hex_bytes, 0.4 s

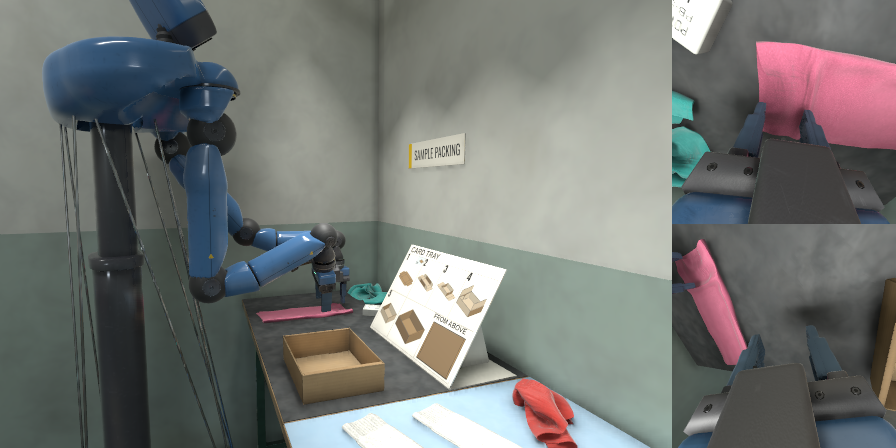R -40 347 1180, -2 92 38, 28 37 -88, 55. L -4 426 1457, 0 100 0, -96 0 -30, 45. Base. Camera 462, 0 10 100, 100 1 0

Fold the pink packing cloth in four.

80080080080080080069F7CE7FC7C8800800800843800800800
